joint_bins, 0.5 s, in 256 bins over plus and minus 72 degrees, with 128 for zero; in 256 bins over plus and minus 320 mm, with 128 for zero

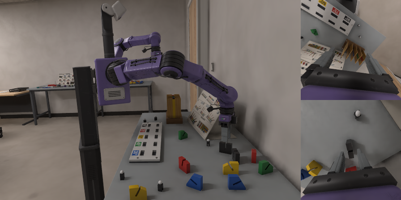R joints 108 54 42 79 90 70 -134, 545 -418 80, 0 0 -100, 77 64 0, 39. L joints 153 47 56 117 98 109 -158, 386 176 407, 0 0 -100, 0 100 0, 94. Torso joints 820. Base. Camera -55 -1250 472, 26 95 -19, 96 -27 -5

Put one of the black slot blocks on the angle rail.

119 125 129 123 130 121 130 71 128 128 128 128 128 128 128 255 128 128 128 128
